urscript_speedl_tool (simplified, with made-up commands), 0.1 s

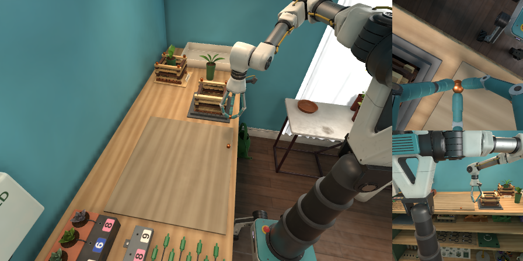R 177 634 730, 0 100 0, -18 0 -98, 12, tips 0 -12 199, 11 7 199, -11 6 199. Base. Camera 721, 2 71 70, 100 -3 0

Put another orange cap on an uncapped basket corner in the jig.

speedl(in_tool([-0.148, -0.064, -0.145, 0.00, 0.00, 0.00]), a=5)
rq_move(255)
set_thumb([0.000, 0.000, 0.000])
set_index([0.000, 0.000, 0.000])
set_middle([0.000, 0.000, 0.000])
set_base([0.000, 0.000, 0.00])
